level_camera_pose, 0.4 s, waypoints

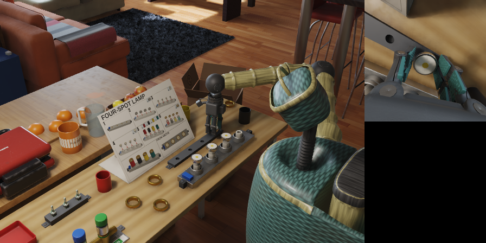R 138 1073 1629, 0 100 0, 45 0 89, 51. Base. Camera 1120, 0 54 84, 100 1 0
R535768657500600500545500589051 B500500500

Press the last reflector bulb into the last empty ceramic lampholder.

R535768657500600500546500589034
